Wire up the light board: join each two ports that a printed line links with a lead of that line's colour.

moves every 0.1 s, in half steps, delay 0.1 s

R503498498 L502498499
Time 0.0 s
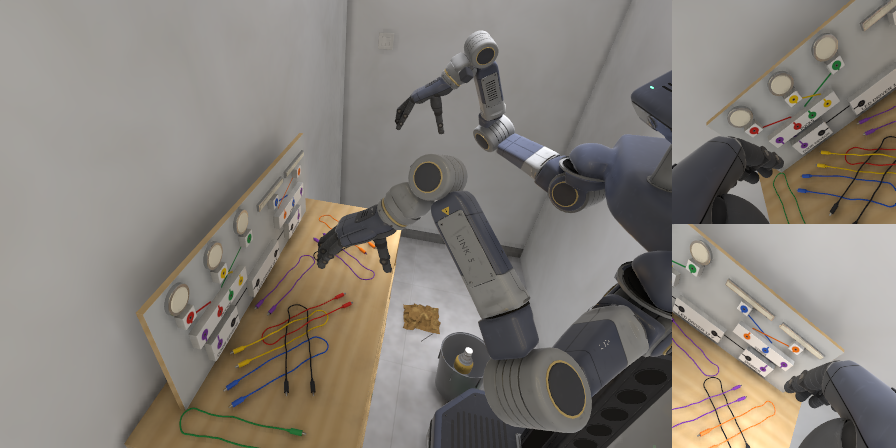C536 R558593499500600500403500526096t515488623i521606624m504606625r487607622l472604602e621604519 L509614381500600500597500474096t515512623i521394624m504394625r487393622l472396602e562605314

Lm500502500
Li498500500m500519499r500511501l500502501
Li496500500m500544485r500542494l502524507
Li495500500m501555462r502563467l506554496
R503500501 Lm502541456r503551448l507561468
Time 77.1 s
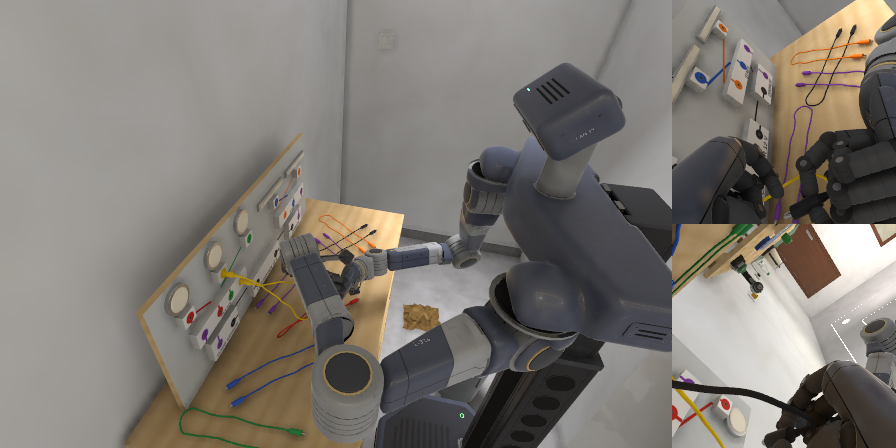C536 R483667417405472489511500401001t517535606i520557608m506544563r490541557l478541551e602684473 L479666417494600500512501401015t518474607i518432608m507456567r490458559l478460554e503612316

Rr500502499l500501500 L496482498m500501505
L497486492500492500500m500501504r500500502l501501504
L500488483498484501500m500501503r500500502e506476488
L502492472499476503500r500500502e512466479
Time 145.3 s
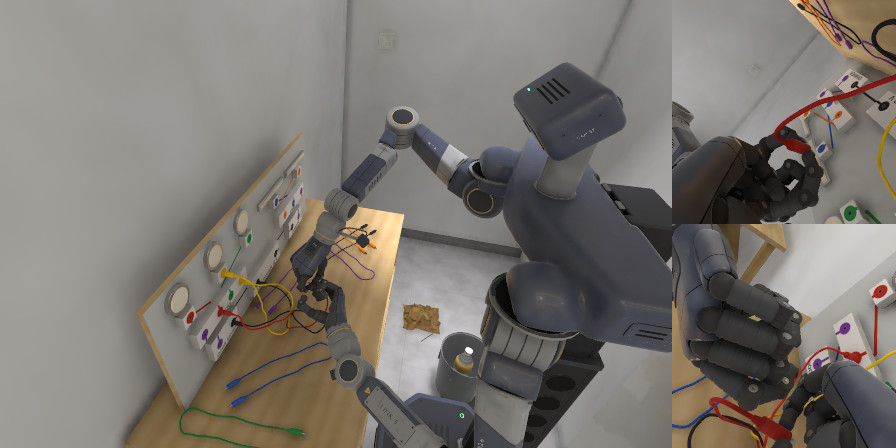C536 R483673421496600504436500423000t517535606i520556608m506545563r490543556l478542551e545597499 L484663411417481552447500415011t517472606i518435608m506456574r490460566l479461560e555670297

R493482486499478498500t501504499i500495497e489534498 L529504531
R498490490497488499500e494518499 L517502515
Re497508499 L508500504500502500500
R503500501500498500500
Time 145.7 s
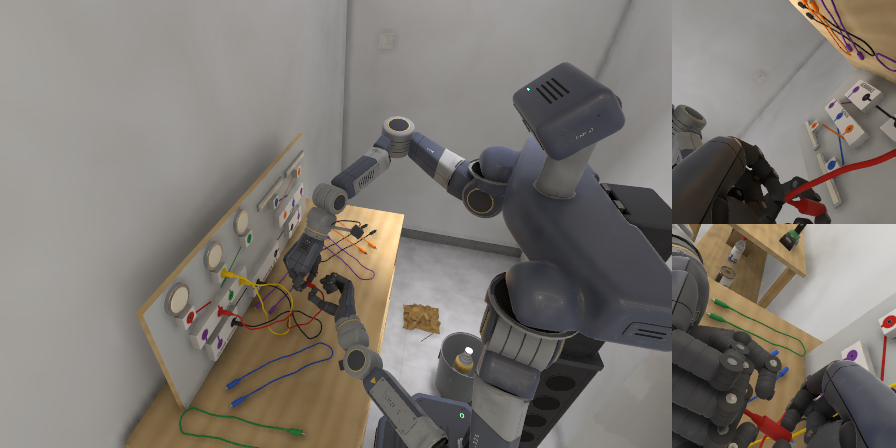C536 R481670419496600502445500417001t518535607i519557608m506545563r490543556l478542551e544601499 L488664416418481554445500416011t517472606i518435608m506456574r490460566l479461560e555672299

R503498501
hold
hold
L498504501499500503500
L492508506501498504500
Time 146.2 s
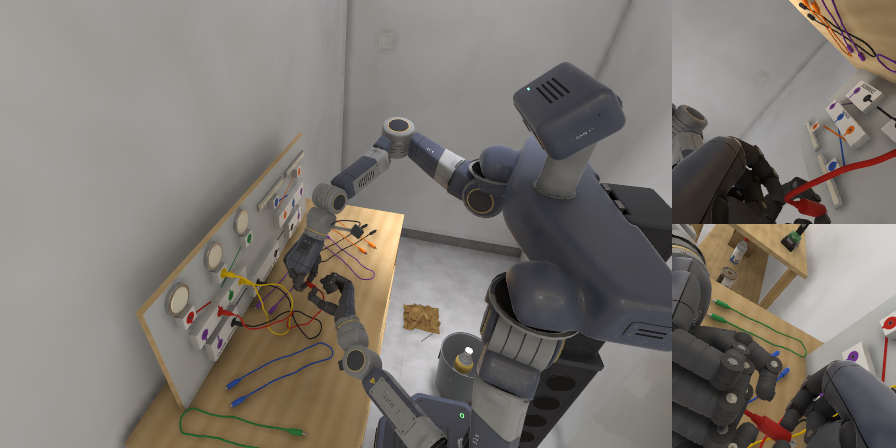C536 R481670419496600502445500416001t518535607i519557608m506545563r490543556l478542551e544601499 L487664416418481554445500417011t517472606i518435608m506456574r490460566l479461560e554672300

L488512511503498505500
L488514511505498507500t500496500i500504500
L490510507t500495500i500505500
L493506505502500503500i500505500
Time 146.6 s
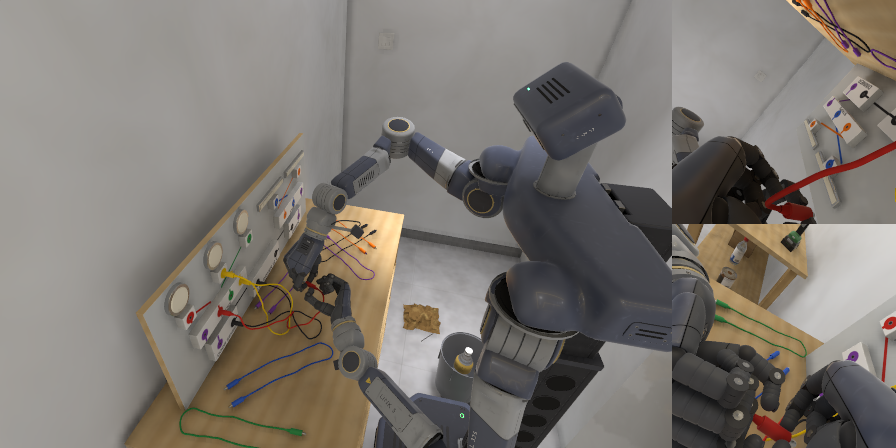C536 R481670419496600502445500416001t518535607i519557608m506545563r490543556l478542551e544601499 L484667417418476553446499416008t517470606i518437608m506456574r490460566l479461560e556676304

L495504503502500503500i501505500
Lt500498500i501505500
Li501505500
Lt500499499i500503498l500500499
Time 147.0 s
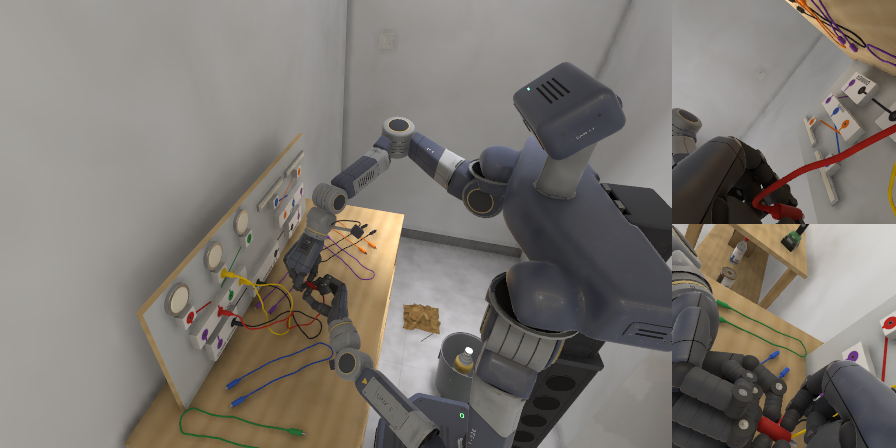C536 R481670419496600502445500416001t518535607i519557608m506545563r490543556l478542551e544601499 L483667418419474553446500416002t517467607i519442608m506456574r490460566l479461560e556677306

Lt501494497i501508496m500500497r500500497l500500498
Lt501488494i502512493l501500497
Lm500500497r500500497
Lt501488494i502512493m500500497r500500497l501499497
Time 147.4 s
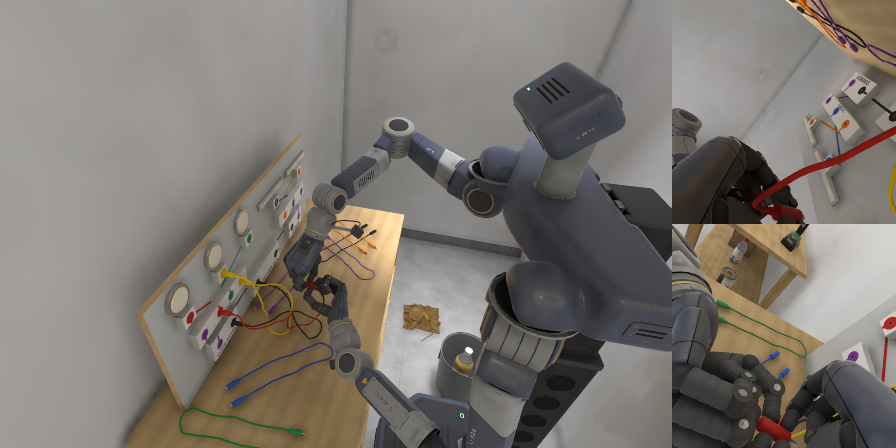C536 R481670419496600502445500416001t518535607i519557608m506545563r490543556l478542551e544601499 L483667418419474553446500416001t518466606i518443608m506456572r490460564l479461558e556677306

Lm500500497r500500497
Ri501494496 Lm500500497r500500497l500500498
Lm500500497r500500497l500500498
Lt503491496i494508496m500500497l500500498
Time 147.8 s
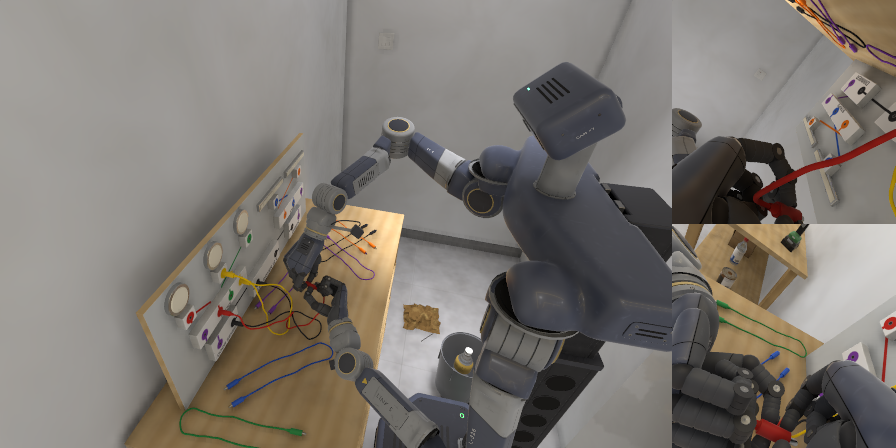C536 R481670419496600502445500416001t518534607i519556607m506545563r490543556l478542551e544601499 L483668418419475552446499416000t516463605i526447607m506456569r490460560l479460555e556677306

Rt500507497i501494497 Lt502493497i495505497m500500497r500499497l500499498
Rt500508497i501494497 L507494503t502492496i497506496m500500497l500499498
Rt500509496i501493497 Lt501490495i500510494m500500497
R501506502t500508497i501494497 Lt501490495i501510494m500499498r500499499l500499499
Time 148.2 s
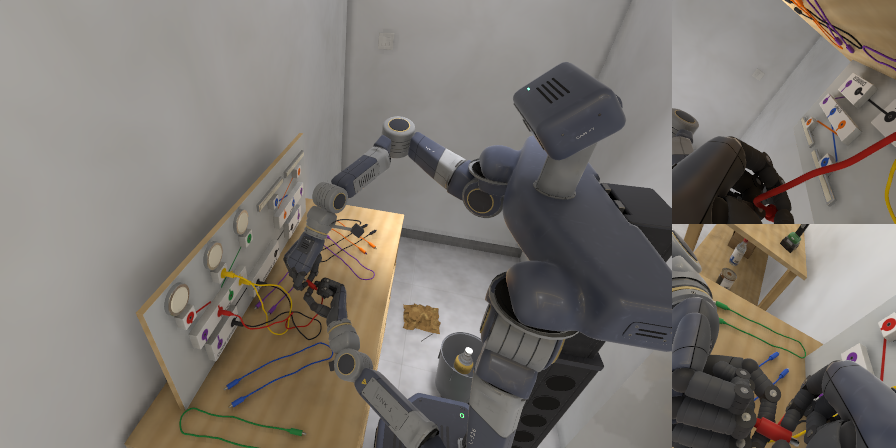C536 R481669419496600502445500416001t518534606i519556606m506545563r490543556l478542551e544601499 L483668418418475552446499416000t519461604i521449607m506455565r490459557l478459552e556677306

R499506503t500503499i500498499 Ll500499499
Rt500499500i500501500 Lt500490495r499499499
R498504504t500497500i500502500 Li502510494m500500499r499499499
Rt500496500i500502500 Lr499498499
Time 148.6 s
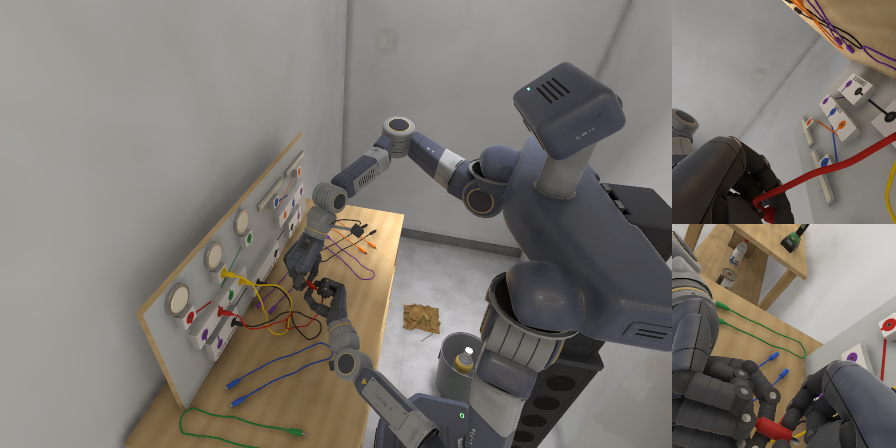C536 R481670419496600502445500416002t518534606i519557606m506545563r490543556l478542551e544601499 L483668418418475552446499416000t519460604i520450607m506455564r490459556l478458551e556677306

R500492500t499491501i498511501m500499505r500498503l501498502 Lt501490495
R500484500501500502500t499493500m500498507r500498506l501497503 Lt501491496i502509494
R497474502t499496500i499508501m500498508r500499504l500499504
R496468505m500500506r500500503l500499503
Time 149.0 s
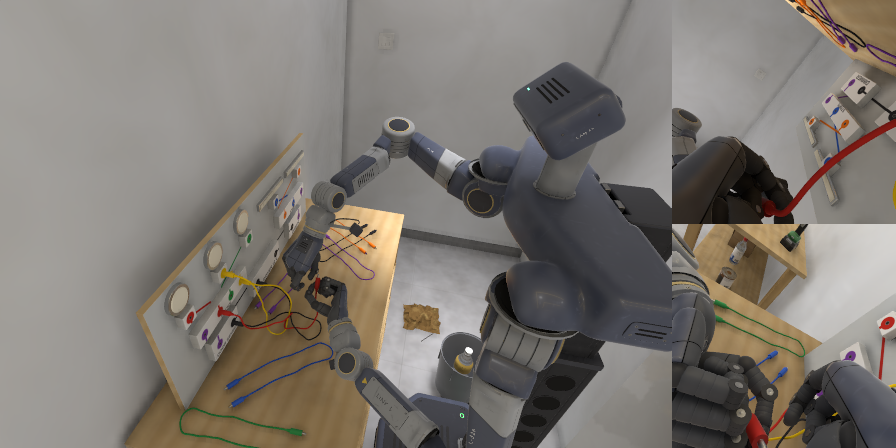C536 R480669419496600503445500416013t518526606i518565607m506543567r490541559l479540553e544601499 L483667418419474552446500416000t518460605i519450607m506455563r489457556l478458551e556677306

R496478505m500501504r500500502e499514503 Lt501490495
Rm500501503l500500502e496540505
Rr500500502l501500502e497554507
Rr500500502e499558506 Li502510493
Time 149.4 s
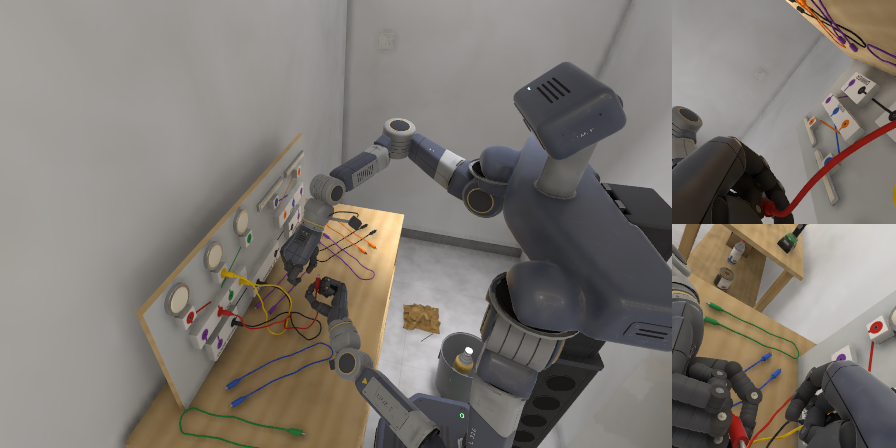C536 R479664420496600503445500416015t517525606i517568607m506543573r490541562l478539556e544604500 L483667418419474552446500416000t518459605i519450608m506455563r489457556l478458551e556676306

R503494501t500501500i500499500r500499503l501500503e499546503 L499498496498500501500t501489494
R501488502t500505499i500496499m500500498r500499501l500500501e496530498 L493494486494498502500
R501486509500502500500t500502500i500499500m499500500r500499502l500500502e502514503 L481488472486496505500
R505484518500508500500t501506498i501495498m500500498r500500499l500500499 L466484455479492508500
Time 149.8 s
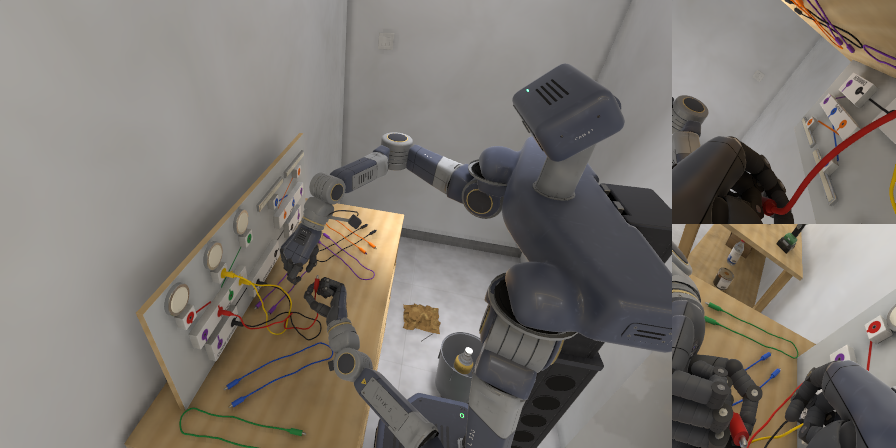C536 R479663421496600503445500416013t517527606i517567607m506544574r490540565l479539559e544613501 L482667417419475553446498416000t518459605i520450608m506455563r489457556l478458551e555676304

R511482529500512500500t500499500i500499500m500500501r500500501l500500501 L455480439470490509500i502511493
R516480540500516500500t500504499i500495499m500500499r500501499l500500499 L442476423462488509500
R515486539500514500500t500499501i500500501m500500501r500500501l500500501 L449476433467488508500
Rt500499501i500502501m500500501 L474486467
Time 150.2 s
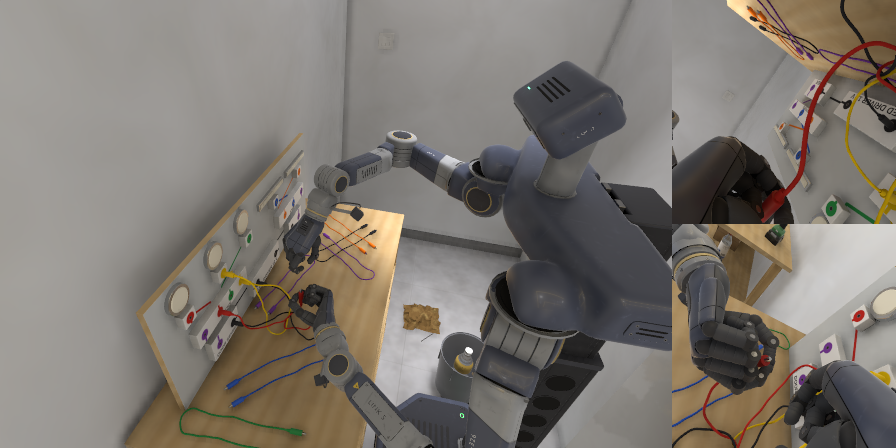C536 R481660427496600503438500421009t517530605i518564606m506543573r490540565l478539559e549612505 L472663404416482552453476415000t518459605i519450608m506455563r489457556l478458551e545659291

L497496492496498501500
Rt500498501
Lt501492495i502508494m500500498r500499499l500499499
Lt500497498i501503497m500499497r500499498l500499498
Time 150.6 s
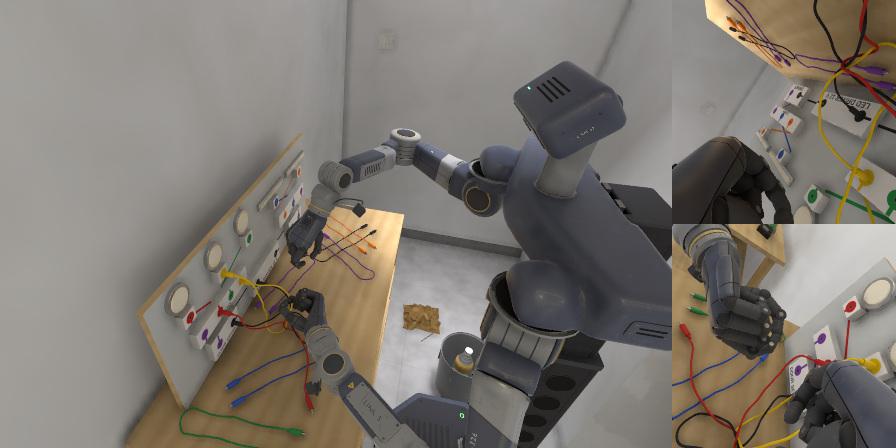C536 R481659429496600503436500423011t518529606i518566607m506543574r490540566l478539560e551612507 L469662400415484550456469416000t518459605i519450608m506455563r489457556l478458551e542652287

L502498499t500500499i501500499m500500499r500500499l500500499
Lm500501503r500501502l501502502
Li500501499m500502505r500502504l501502504
Li500501499m500501505r500501504
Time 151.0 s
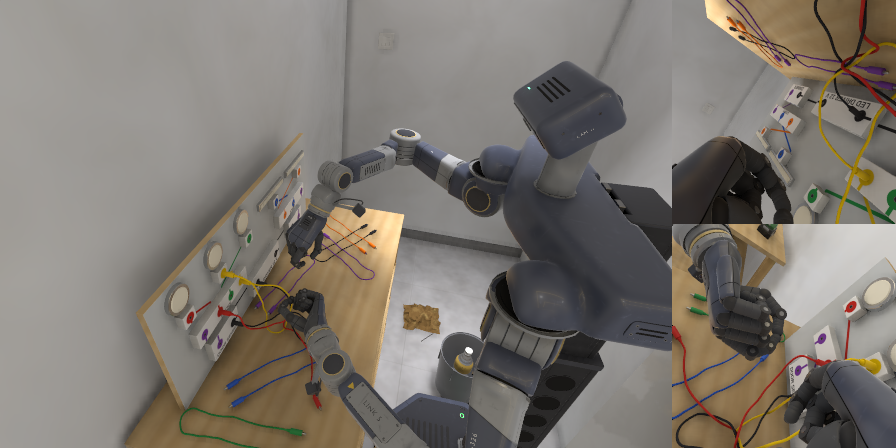C536 R482659429496600503436500423011t518528606i518566607m506543574r490540566l478539560e551612507 L469662400415484550456469416000t518460605i520449608m506455562r490457555l478458550e542652287

L504500499499496498500t500501501i500499500m500501504r500501503l501501503
L506502498499492496500t500507501i499492501m500500505r500501504l501501504
L509504496499484491500t500511502i499487500m500500506r500500504l500500503
L511506492496476488500t500511501i498487500m500500506r500500504l500500503
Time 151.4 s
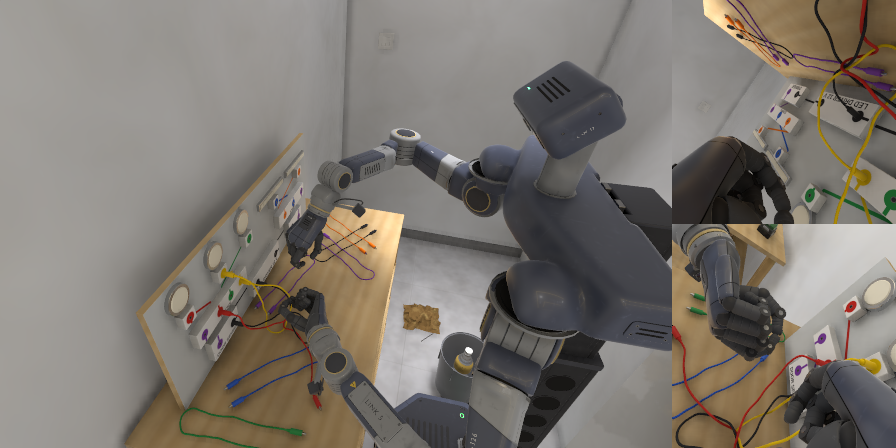C536 R481659429496600503436500423011t518528606i518566607m506543574r490540566l478539560e551612507 L469662399413486547459469414000t518464606i519444608m506456569r490459561l479460556e542652287

R503498501502498503500 L515508490496466483500
R502498499505496507500 L516510489497456478500t500502500i499497500m500500502r500500502l500500502
R501500497510492515500 L518512487500452476500r500500502
R502500496518488522500 L517514486502450474500i500501500l500500501
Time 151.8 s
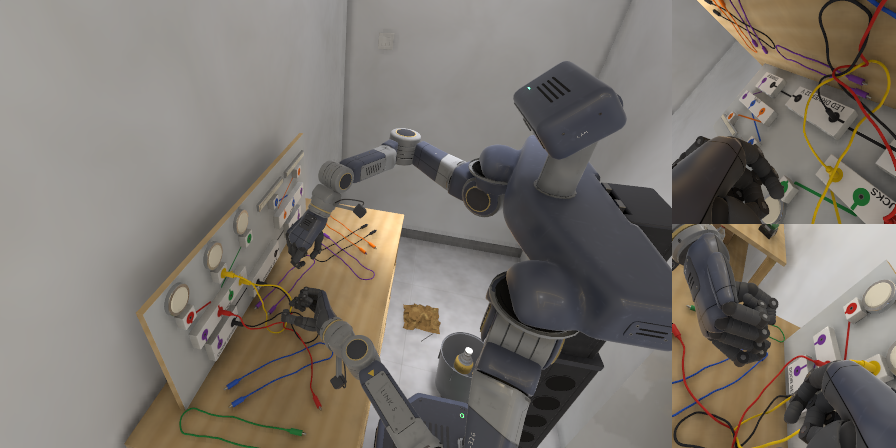C536 R481659429494600505437500422011t518528606i518566607m506543574r490540566l478539560e551611507 L471664396403498525476471407013t518472607i518434608m506456574r490459564l478460558e542652288

R502500496522484528500 L517514486505448472500r500501501l501501501
R500500493523478537500 L516514484505448472500
R501502494525476543500e508486504 L515516483508448473500
R499502496525476546500 L513514484509448474500
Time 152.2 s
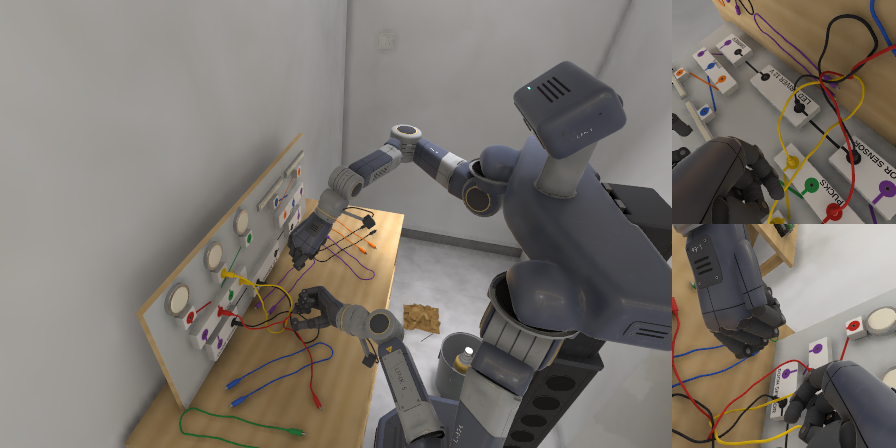C536 R480659428467593519449500414011t518528606i518566607m506543574r490540566l478539560e552608507 L474669391403521484511476403012t518472607i518434608m506456574r490460566l479461559e541669304

R499504496523476547500 L512514482512448475500
R499506496521476548500 L513516481513450476500
R499506498520476550500 L513516481516450477500
R499504498518474551500 L511516480517450479500e484516565
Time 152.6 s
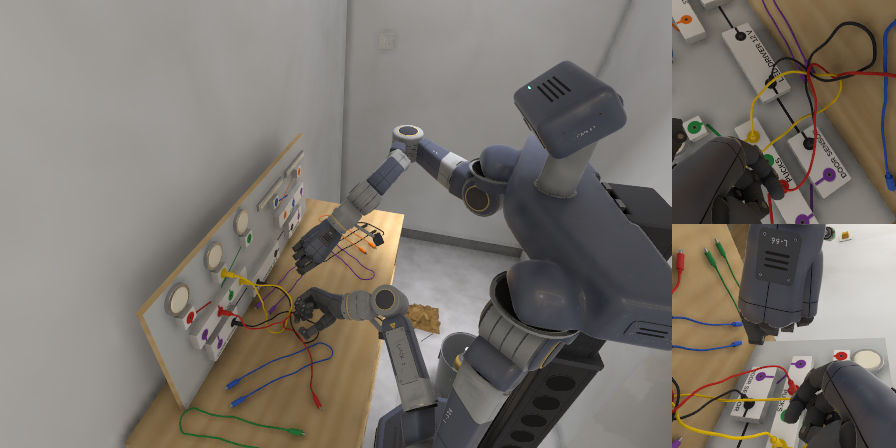C536 R478660428437574524464500407011t518528606i518566607m506543574r490540566l478539560e554611509 L477673387419538456539480410012t518472607i518434608m506456574r490460566l479461559e542677318

R496504498515474553500 L511516480518450480500e478504552
R496504498512476552500 L510514479522450482500e481500543
R496506501509476552500 L508514477523452484500
R494506499508474553500 L510514476524452486500
